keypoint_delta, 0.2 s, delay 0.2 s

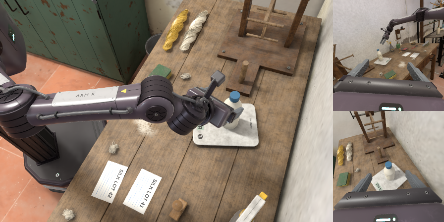R 97 630 407, 48 66 57, 76 0 -65, 97. L -268 592 885, 48 7 -87, -84 33 -44, 110. Camera 1659, -7 85 52, 100 9 0

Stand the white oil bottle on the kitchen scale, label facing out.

done
